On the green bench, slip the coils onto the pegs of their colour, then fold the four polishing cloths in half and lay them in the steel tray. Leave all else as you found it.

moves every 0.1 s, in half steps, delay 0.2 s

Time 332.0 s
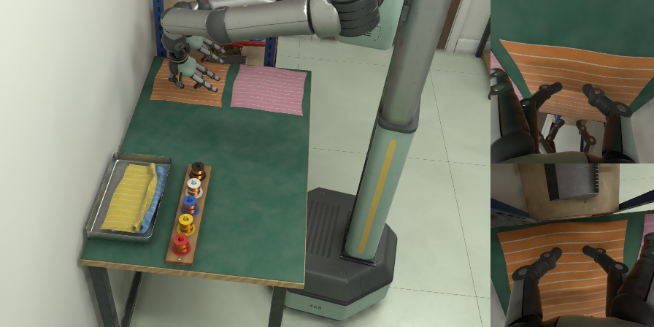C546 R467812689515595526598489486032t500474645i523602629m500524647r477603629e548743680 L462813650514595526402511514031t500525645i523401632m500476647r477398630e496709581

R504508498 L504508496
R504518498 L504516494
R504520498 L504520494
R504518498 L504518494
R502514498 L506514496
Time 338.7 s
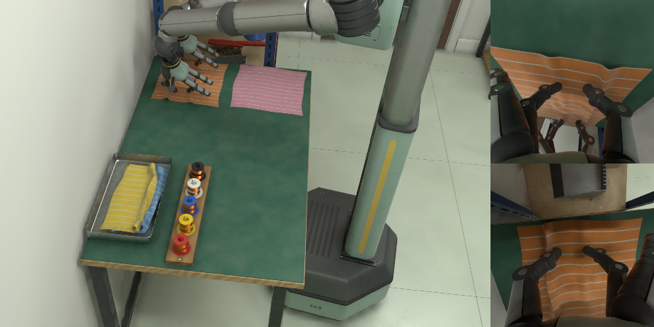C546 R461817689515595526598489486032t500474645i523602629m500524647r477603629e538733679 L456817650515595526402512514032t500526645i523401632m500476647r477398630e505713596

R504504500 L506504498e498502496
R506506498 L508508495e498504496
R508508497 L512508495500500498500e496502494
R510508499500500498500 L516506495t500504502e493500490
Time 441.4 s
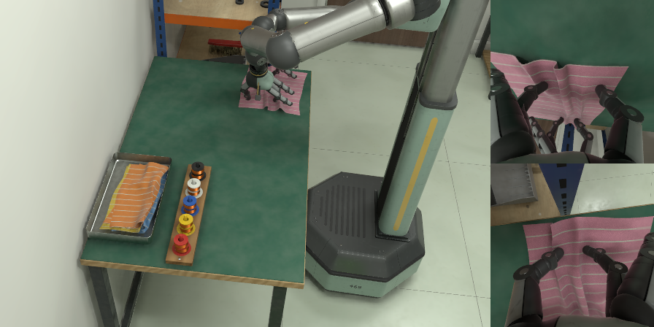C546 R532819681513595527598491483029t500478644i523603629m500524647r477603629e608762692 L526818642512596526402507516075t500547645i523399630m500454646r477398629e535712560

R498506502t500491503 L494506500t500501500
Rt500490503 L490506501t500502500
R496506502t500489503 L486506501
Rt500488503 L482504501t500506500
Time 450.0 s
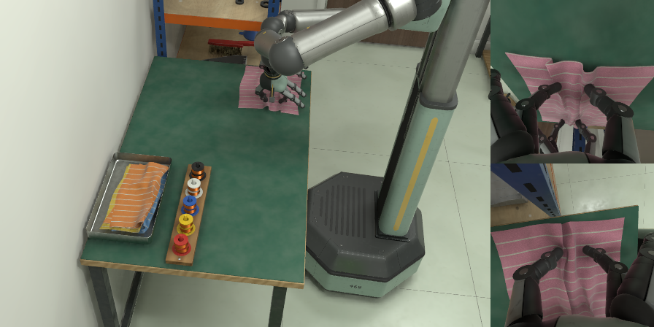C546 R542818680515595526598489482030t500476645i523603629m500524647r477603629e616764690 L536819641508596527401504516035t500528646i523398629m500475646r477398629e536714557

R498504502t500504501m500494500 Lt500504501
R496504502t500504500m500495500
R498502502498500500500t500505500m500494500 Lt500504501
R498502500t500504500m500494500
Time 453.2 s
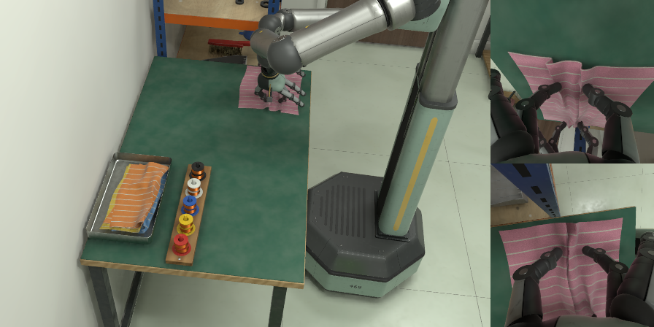C546 R541816681517595526598487482032t500474645i523601631m500524646r477603629e615764688 L536818641514595526402509517032t500526645i523398629m500475646r477398629e536714557

R502498500500500498500
R504498500500500496500e494498504 L500500502500502496500
Re494500506
R504500502500500498500 L502500500498500496500
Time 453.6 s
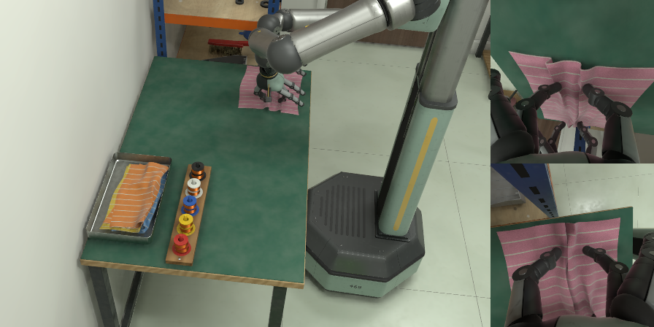C546 R541816680520595525597484481032t500474645i523602629m500524646r477603629e614764688 L536818641517595526402512518032t500526645i523398629m500475646r477398629e536714558

R504502502500502498500 L502500500498500496500
R502506500 L502502500500502496500
R502508500 L502504500500502496500
R502508500 L502504500500502496500
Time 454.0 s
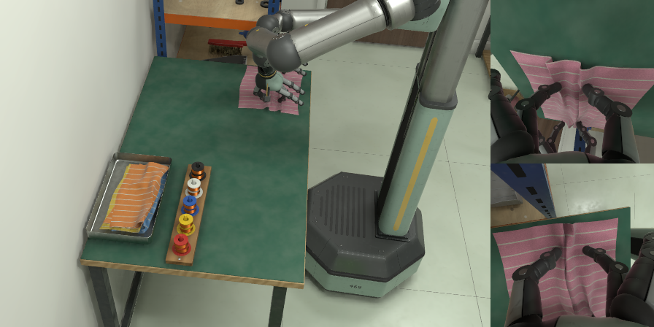C546 R542817681522594525597483480032t500474645i523602629m500524646r477603629e614764688 L535818641519595526403515518032t500525645i523398629m500475646r477398629e535714559

R502510500 L504506500500502494500t500501500
R502510500
hold
hold
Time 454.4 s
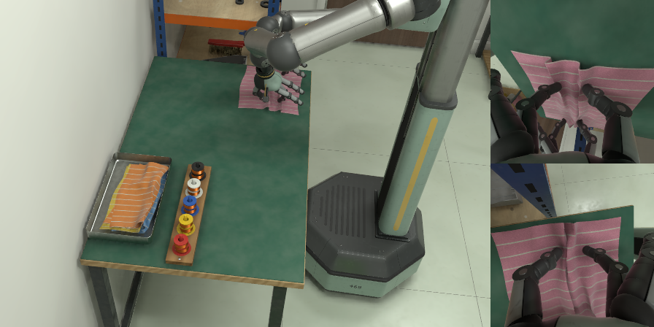C546 R541818681521594525597484480030t500476644i523602629m500524646r477603629e613763689 L535818641521594525403517519032t500525644i523398629m500475646r477398629e535714560

R500508500 L500506500
R496508502t500497501 L494506500t500502501
R492506503 L490506501
R490506501t500494502 L488504501
R488504501t500492503 L486504501t500506502
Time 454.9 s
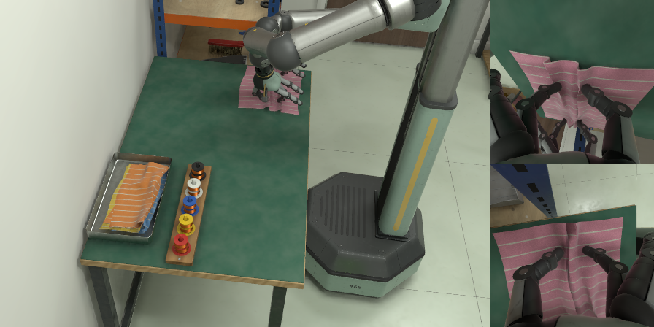C546 R540818681521594525597484480027t500479643i523602629m500524646r477603629e612763689 L534818641522594525403517520029t500522644i523398629m500475646r477398629e535714561

R486504501t500489503 L484502501t500508503
R486504503t500488503 L484502501t500510503
R488504503t500486504 L484504501t500510503
R488504503t500485504 L484504501t500511503
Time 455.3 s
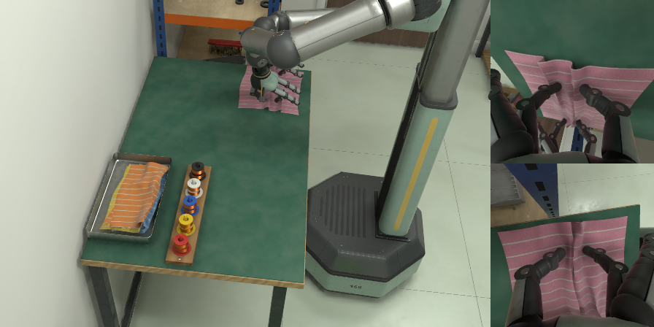C546 R538818681522594525597483480025t500481643i523602629m500524646r477603629e609763689 L532818642522594525404518520028t500521644i523398629m500475646r477398629e534713562

R486504503t500484504 L484504501t500512503
R486504503t500483504 L484504501t500513503
R486506503t500483503 L484504501t500513503
R486506503t500482503 L484506501t500514503
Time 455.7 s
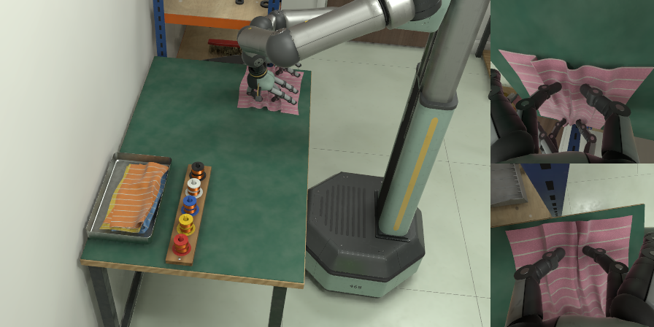C546 R535818681522594525597483480027t500479644i523602629m500524646r477603629e607762689 L529818642522594525404518520028t500522644i523398629m500475646r477398629e534713564

R486506503t500481503 L484506501
R486506503 L484506501t500515503
R486506503t500482503 L484506501
R486508505 L482506501t500515503
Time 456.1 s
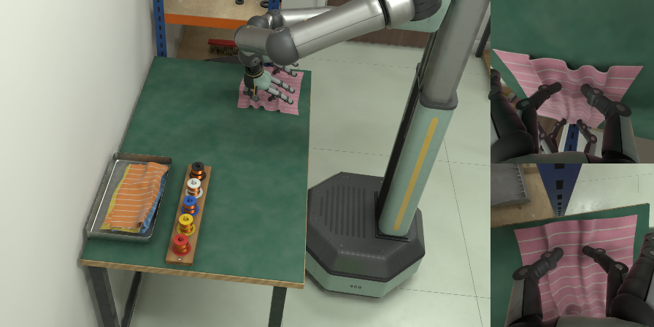C546 R533818682522594525597483480030t500477644i523602629m500524646r477603629e604761689 L526818642522594525404518520029t500523644i523398629m500475646r477398629e534712565

R488508505t500483503 L484506501t500516503
R492508503t500483503
hold
Lt500516502
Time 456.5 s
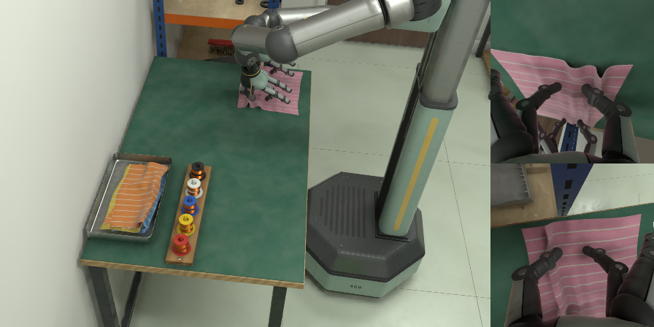C546 R530818682521594526597483480031t500475644i523602629m500524646r477603629e602761689 L524818643522594525404518520030t500524644i523398629m500475646r477398629e533712566

hold
R498506502 L494506500t500516502
R500502502t500483504 L496502500498498502500
R502498502500498500500 L500498500
R504496502500498502500 L504494498500498504500t500512502
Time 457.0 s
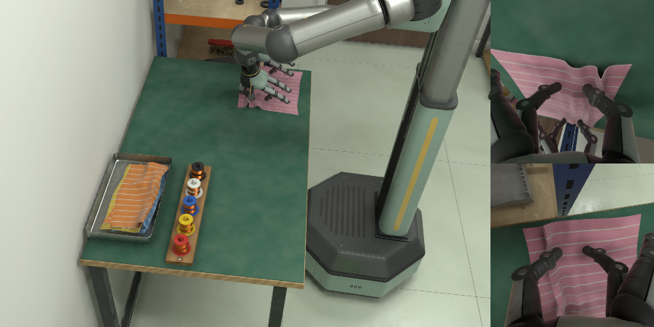C546 R530818682521594525597483480032t500474644i523602629m500524646r477603629e602761689 L524818643522594525403517520033t500527645i523398629m500475646r477398629e533712566

R504494502t500489501 L506492498t500508502
R504496502500500502500t500493500 Lt500501501
R504498500t500500499 L504496502t500491499
Rt500508499 Lt500488498
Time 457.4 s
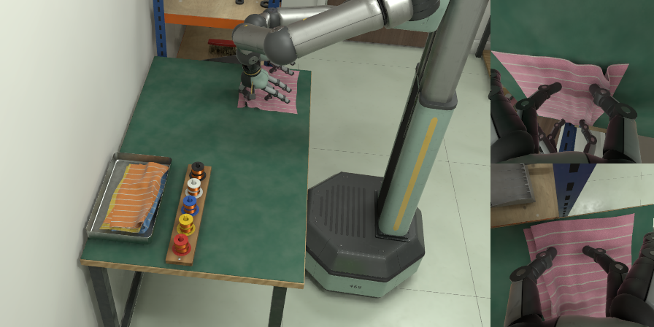C546 R530817682520595526597485481044t500462647i523602629m500524646r477603629e604761689 L524817642520595525403515518045t500538647i523398629m500475646r477398629e533712564

Rt500511498
Rt500510498 L502498500
Rt500503498m500498500 L502498500500500502500t500497499m500503500
R506500500500498504500t500504499m500495500 L506500500500500504500t500494500m500505500
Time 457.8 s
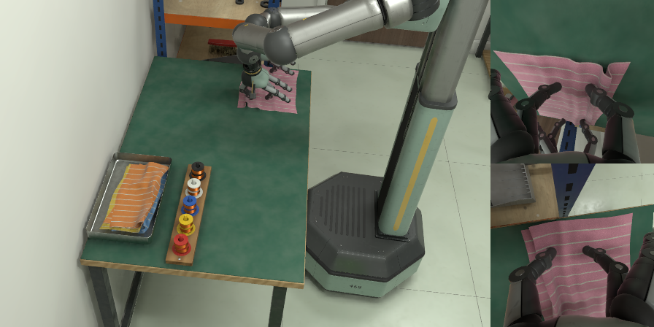C546 R530817682520595526597485481038t500469646i523602629m500524646r477603629e604761689 L524816643520595525403515518035t500528645i523398629m500475646r477398629e533711564

R510500499500498506500t500505500 L510500499500498506500
R512500499501498508500m500496500 L512500499501498508500t500495500m500504500
R512500499501498508500t500505500 L512500497501498508500t500498499
R510502499500498506500t500505500 L512502499501498508500t500494498i500501501m500509497r500502502
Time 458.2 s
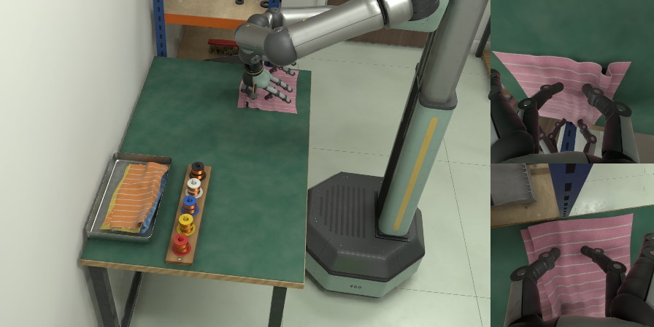C546 R531817682516595526598488482028t500474645i523602629m500520646r477603629e607762691 L525816643516595526402512518025t500523645i523398629m500480646r477398629e534712562

R510502499500498506500t500502499m500497499r500499501 L512502499500498506500t500499500i500499500m500501500r500499500e502498494
R510504499500498506500t500505498i500497502m500491497r500498502 L510504499500498506500t500495499i500501501m500506498r500501501e500496496
R506504500500498506500t500502500i500501500m500500501r500499500 L506504500500498506500t500501501i500499500m500497502r500500499e502502496
R504506502500498506500t500503500i500501500m500497500 L506506500500498504500t500500501m500497501r500499499
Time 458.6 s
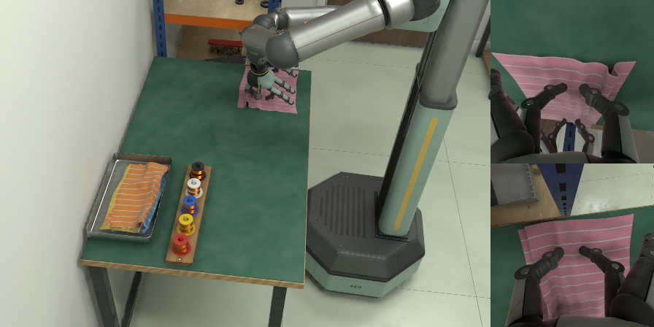C546 R533817682511596527598493484021t500478645i523602629m500517646r477603629e611763693 L527817642511596526402507516017t500520644i523397629m500485645r477397629e534712560

R504508502t500498501m500504502r500501499 L504508500r500498498
R504508500500500502500t500500501 L502508500500500504500
R502508500r500503498 L502506500r500497497
Ri500502498m500502500r500504496 Lt500501500
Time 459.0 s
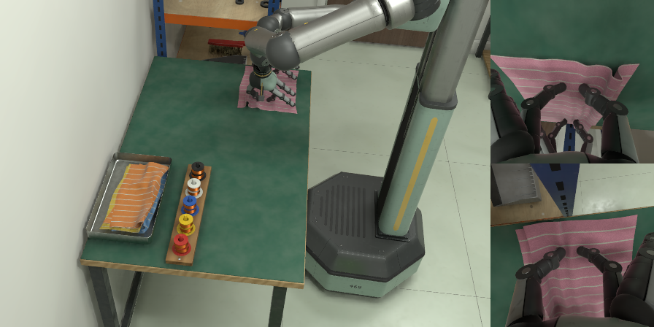C546 R534819682507596527599497485017t500481644i523602630m500515646r477599632e612763695 L528819642508596527401504515019t500519645i523397629m500482646r477400632e535713559

Rr500502498
Lt500502500
Rt500498501
R504506500
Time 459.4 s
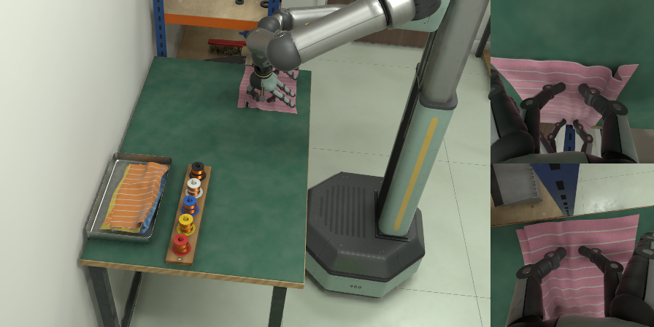C546 R534819682506596528599498485018t500482644i523601631m500518647r477602629e612763696 L528819642506596527401502515019t500519644i523397629m500482646r477400632e535713559

R504502500t500497502 L502500500t500502501
R504498500 L502496500t500503501
R504496500 L502492500
R500494500t500497501 L500492500t500502501
R496494500 L498492502t500499500
R492494501t500500499 L496494502
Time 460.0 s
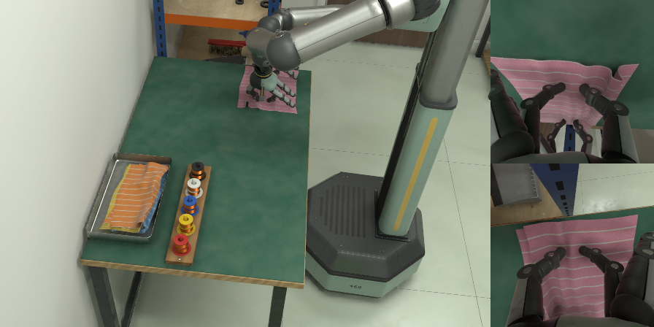C546 R534819682507596527599497485020t500480645i523601631m500518647r477602629e612763695 L528818642507596527401503515021t500521645i523397629m500482646r477400632e535713559

R490496501t500501499 L494498500
R488500501 L494500500
R490502503 L496502500
R494504502 L498504500
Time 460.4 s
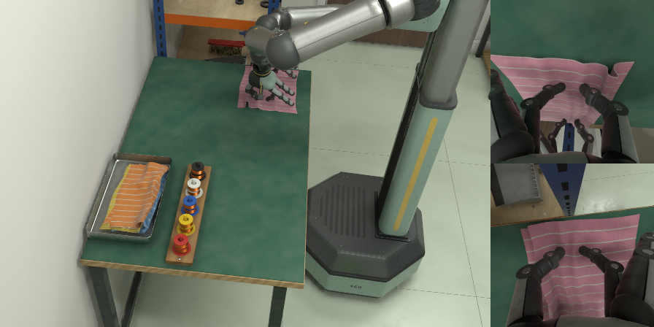C546 R532818682507596527599497485021t500480645i523601631m500518647r477602629e610763695 L526818642507596527401503515020t500520645i523397629m500482646r477400632e534712560

R500506500 L502506500
R502506500 L504506500
R502506500 L502504500
R502508500 L502504500
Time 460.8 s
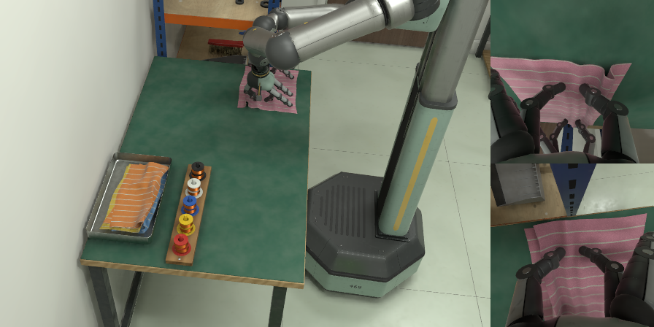C546 R530819682507596527599497485020t500480645i523601631m500518647r477602629e609762695 L525819642507596527401503515020t500520645i523397629m500482646r477400632e535712560

hold
Rt500499501
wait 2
R506502500 L502500500t500501501
R506496500t500498502 L502494500500500498500
R504492500 L502490500
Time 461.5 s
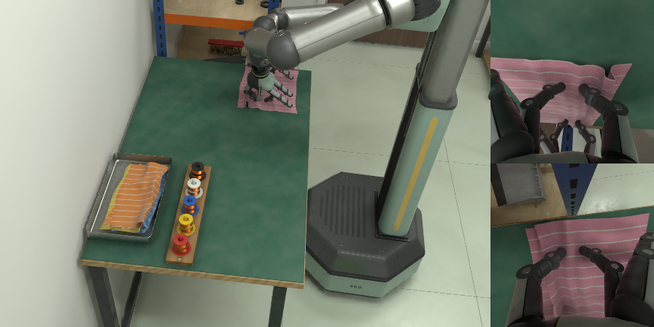C546 R530819682506596528599498484019t500481644i523601631m500518647r477602629e609762696 L525819643506596527401502515019t500519644i523397629m500482646r477400632e535713560

R502490500t500499501 L502488500
Rt500500499
Rt500501499
hold
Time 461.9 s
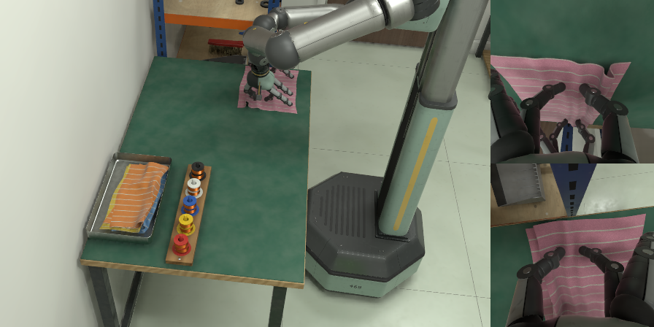C546 R530818682507596527599497485021t500479646i523601631m500518647r477602629e609762695 L525817643507596527401503515021t500520645i523397629m500482646r477400632e534712560

hold
R498498500500500496500t500499500m500502500 L498498500500502496500t500501499m500498500
R496496500497502492500t500495500m500505500 L496496500499502492500t500505499m500495500
R494496500499504492500t500494500m500506500 L492496501499502492500t500505500m500494500
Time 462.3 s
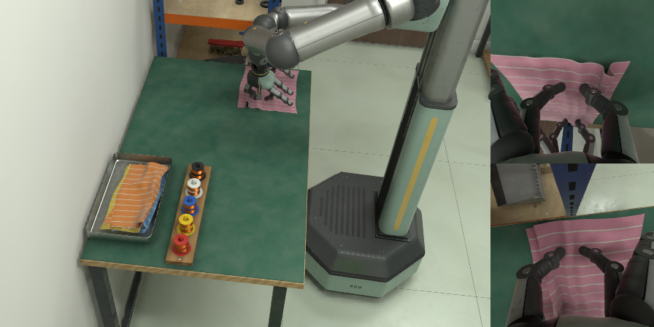C546 R530817682508596527599496485021t500480645i523601631m500518647r477602629e608762694 L525817643509596527401505516021t500520645i523397629m500482646r477400632e534712560

R494496500499502492500 L492496501499502492500m500496500
R496496500499502492500 L492496501499502492500
R496496500499502492500 L494496500499502492500
R496496500499502492500 L496498500499502492500t500501500
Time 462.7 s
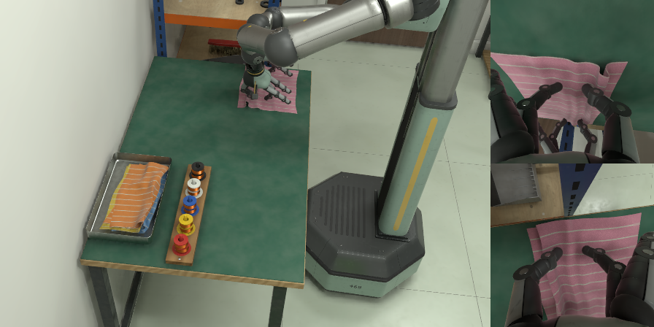C546 R529817682515595526598490483031t500475645i523601631m500524647r477602629e605761692 L524817643515595526402510517030t500525645i523397629m500476647r477400632e534711562

R496500500500502494500 L496500500499502492500
R496504500500502496500 L496504500
R498508500 L498508500
R500510502 L500510500
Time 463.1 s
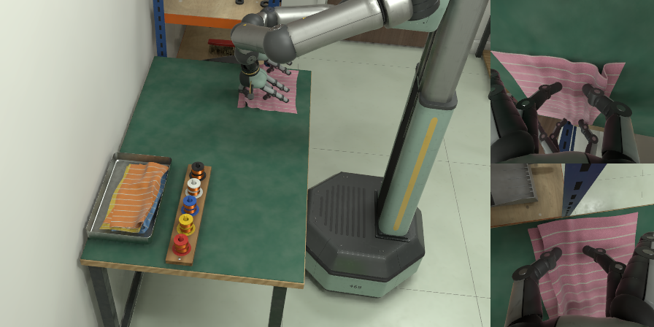C546 R528817682520595526597484482032t500474645i523601631m500524647r477602629e601760690 L522817643521594526403516519031t500525645i523397629m500476647r477400632e533711565

R502510502 L500508500
L502508500
hold
Rt500498501 Lt500502501
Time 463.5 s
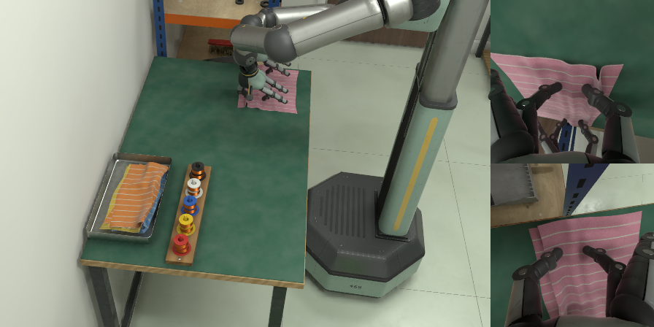C546 R527818682520595526597485481031t500476644i523601631m500524647r477602629e600759690 L522818643520594526403515518030t500524644i523397629m500476647r477400632e533712566

Rt500497501 Lt500503501
hold
R508508499 L508506499t500504501
R512508499t500496502 L512506497
R516508499t500496502 L516506497t500504502
R518508499 L518506497
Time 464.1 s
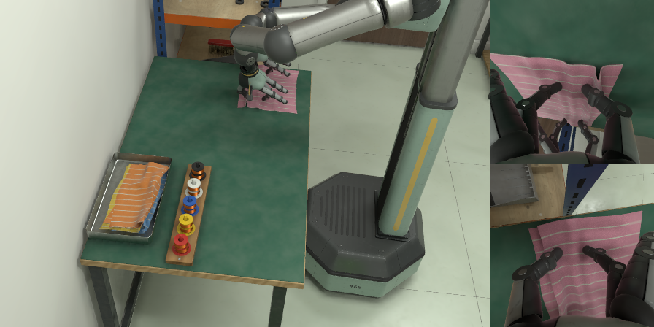C546 R527818682519595526597485481032t500475644i523601631m500524647r477602629e600760690 L522818643520595526403515518031t500525644i523397629m500476647r477400632e533712566

R518510499 L518506499t500502502
R518510501 L520508499
R520512501t500502500 L520508499t500499500
R522512501t500504500 L522510499t500497500
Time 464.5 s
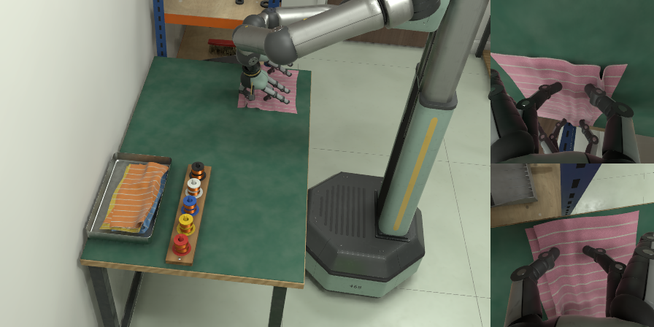C546 R529818682519595526597486481037t500469646i523601630m500524647r477602629e603761690 L523817642519595526403514518036t500530646i523397629m500476647r477400632e534712564

R522512501t500506500 L524510498t500494499
R522512501t500508499 L526510498t500492499
R522512501t500510499 L524510496t500491499r500496496
R522512501t500511498 L520510497t500491499
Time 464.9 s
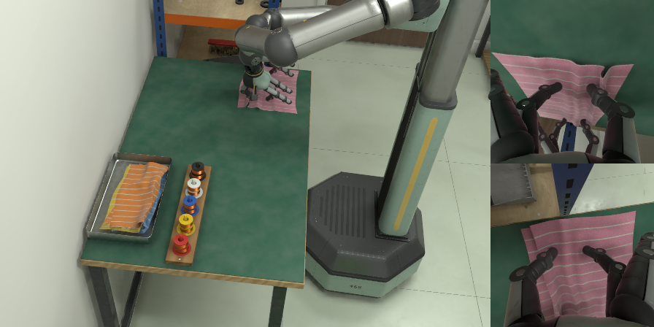C546 R531817681518595526597487481039t500467646i523601630m500524647r477602629e605761690 L526818642518595526403514518037t500532646i523397629m500476647r477400632e534712563

Rt500512498 L516510497t500491499
Rt500511498 Lt500491498
Lt500491498
Rt500507499
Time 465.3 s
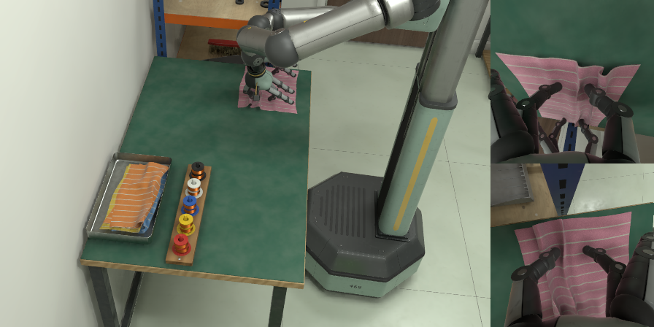C546 R532818681519595526597486481032t500474645i523601630m500524647r477602629e606762690 L527818642519595526403514518033t500527645i523397629m500476647r477400632e534712562

R510508501
hold
Rt500503500 Lt500497500
R506508502 L506504498t500498500
R502508502t500502500 L502504498t500499500
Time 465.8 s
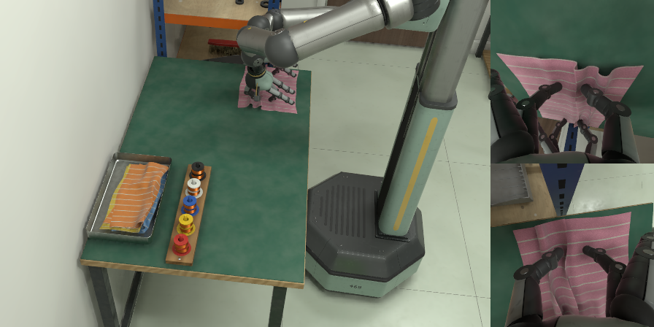C546 R533818681519595526597485481029t500478644i523601630m500524647r477602629e606762689 L527818642519595526403515519028t500522644i523397629m500476647r477400632e534713563

R498508502t500501500 L496504498
R494506502t500499500 L492504499t500501500
R492506503t500497501 L490504499t500502501
R490504503t500494502 L488504501t500505502
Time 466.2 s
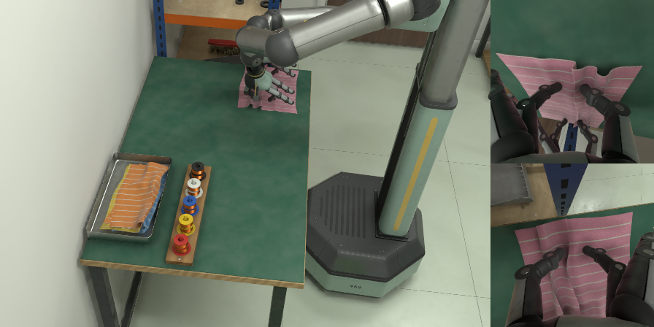C546 R531818682520595526597485481025t500481643i523601630m500524647r477602629e604761690 L527818642520594526403516519026t500520643i523397629m500476647r477400632e534713564

R490504503t500492503 L486502501t500506502
R490504503t500490503 L486502501t500509503
R488502503t500488503 L486502501t500510503
R488502503t500486504 L486502501t500511503
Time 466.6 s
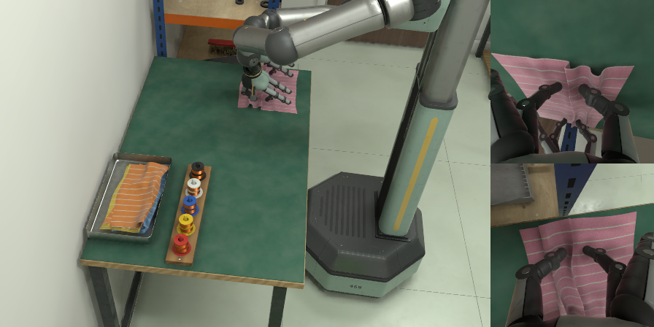C546 R530819682521594526597484481023t500483643i523601630m500524647r477602629e603760690 L524818643521594526403516519025t500519643i523397629m500476647r477400632e534712565

R488504503t500485503 L486504501t500512503
R490504503t500485503 L488504501t500512502
R490504503t500484503 L490504501t500513503
R494506502t500484503 Lt500514503
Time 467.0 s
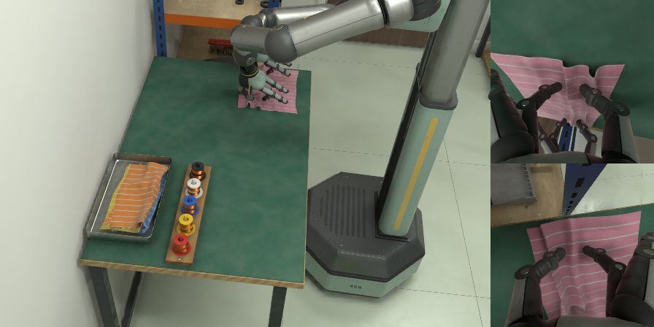C546 R527818682520594526597484481027t500480643i523601630m500524647r477602629e600760690 L522818643521594526403516519026t500521644i523397629m500476647r477400632e533712566

Rt500484503
Lt500514503
Rt500484504 L496506498498500500500t500515502
Rt500483504
Rt500483504 Lt500515502
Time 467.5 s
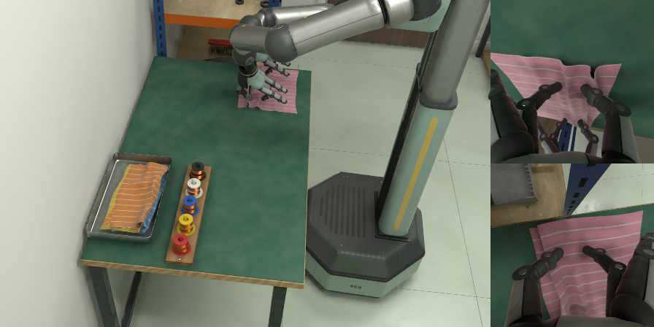C546 R526818682520594526597484481030t500477643i523601630m500524647r477602629e599759690 L521818643521594526403516519029t500523644i523397629m500476647r477400632e533712567

Rt500483504
R500508502t500482504 Lt500514503
R502508502 L498506498t500514503
R502506502t500482503 L502506498
R504506502 L502506500
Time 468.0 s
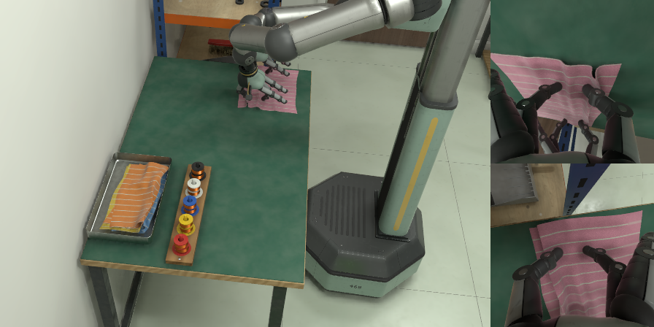C546 R527818682520595526597485481031t500476645i523602630m500524647r477602629e599759690 L521818643521594525403516519031t500525644i523397629m500476647r477400632e533712567

R502504502 L502502500
R502500502 L502498500
R502496502t500486502 L500494500
R502494502t500490501 L500492500t500508502
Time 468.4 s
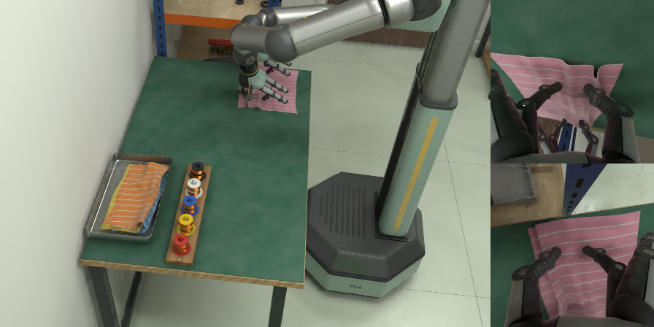C546 R527818682520595526597485481035t500471646i523602630m500524647r477602629e600760689 L522817643520595525403516519035t500529645i523397629m500476647r477400632e533712566

R502496502t500495500 Lt500503501
Rt500499500 Lt500494499
R504498500t500503500 L504496498t500490498
Rt500506499 Lt500490498
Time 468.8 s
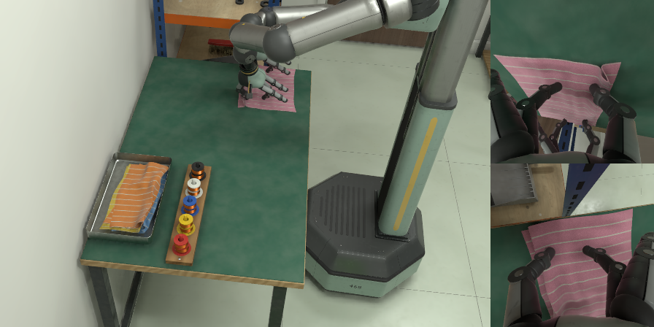C546 R527817682521594525597484481044t500462647i523602630m500524647r477602629e600760689 L522817643521595525403516519043t500537647i523397629m500476647r477400632e533711566

Rt500510499
Rt500510498 Lt500496499
L502500502
R502498500
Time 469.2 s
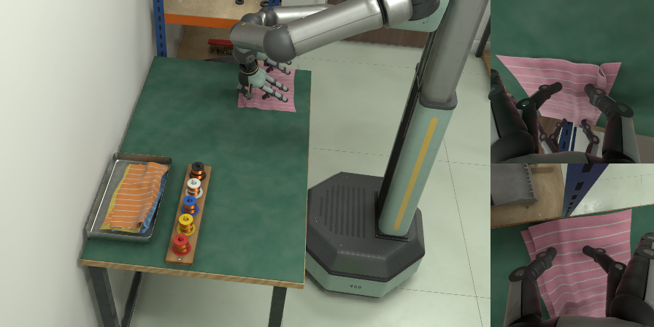C546 R527817682521594525597484481040t500467646i523602630m500524647r477602629e600760689 L522816643521595525403516519034t500528645i523397629m500476647r477400632e533711566

R504494500 L504498500
R506492500 L504496500
R506492500 L504494500
R504494500
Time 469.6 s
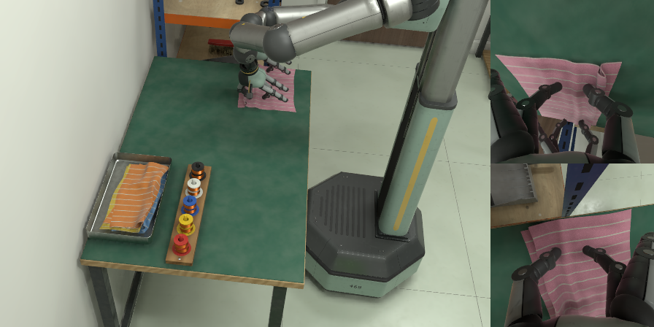C546 R527816682521595525597484481033t500474645i523602630m500524647r477602629e601760689 L522816643521595525403516519032t500526645i523397629m500476647r477400632e533711566

hold
R502498502
hold
hold
R504500500500500502500t500502500i500501499m500497500 L506498500500500502500t500498500m500502500r500497497
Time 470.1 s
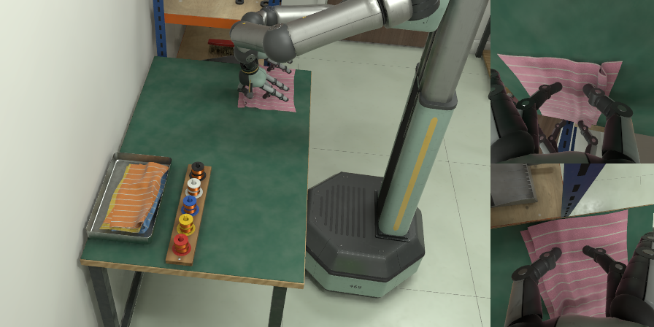C546 R528815682521594525597484481033t500474645i523602630m500524647r477602629e601760688 L522816643521595525403516519032t500526645i523397629m500476647r477400632e533711565

R504502500500498506500t500505500m500495500 L508500499500498506500t500495500m500505500
R504502500501498508500m500495500 L508502499501498508500
R504502500501498508500t500505500m500496500 L510500501502498506500t500495500m500504500r500497497
R504504502500498506500t500503499m500495498 L508500499500498506500t500497499i500501501m500505499r500497498
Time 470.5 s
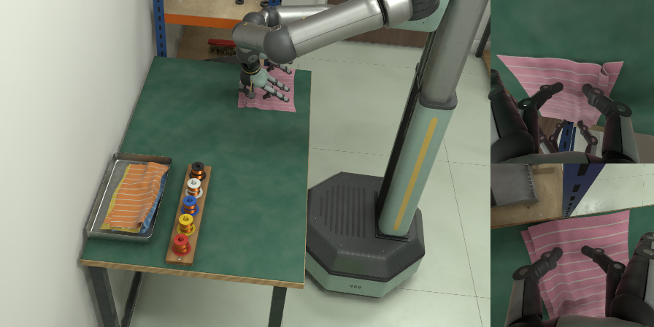C546 R528816682517595526598487482026t500477645i523601631m500520647r477602629e603761690 L523816643517595525402513518025t500523645i523397629m500480647r477400632e533711564

R504504502500498506500t500501500m500499500 L508502499501498508500t500499500m500501500r500497497
R502502500500498506500t500502499m500496499 L508502501501498508500t500497499m500504499
R502502500500498506500t500507498i500499501m500490497r500496504 L508502499500498506500t500499500m500499500
R504504502500498506500t500501500i500502498m500499500r500501500 L508502499500498506500
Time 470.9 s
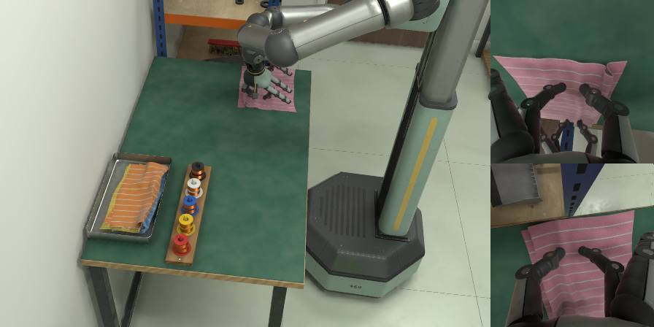C546 R528817682512596527598492484020t500480644i523601631m500517646r477602629e605761692 L524817643512596526402508516019t500520645i523398629m500483646r477399630e534712561

R504506502t500499501m500504501 L506504500
R502508500500500504500 L504506500500500504500
R502508500500500504500i500503497 L502508500
R502508502 L502508500500500502500
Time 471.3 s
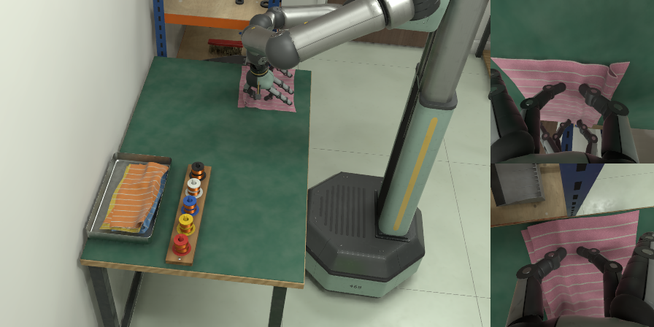C546 R528818682509596527599496484018t500481645i523600631m500517646r477602630e607762694 L525818643508596527401504516020t500520644i523398629m500482646r477398629e535713560

R502506500500498502500 L502506500500498502500
R504506500
hold
Rt500498501 Lt500501501
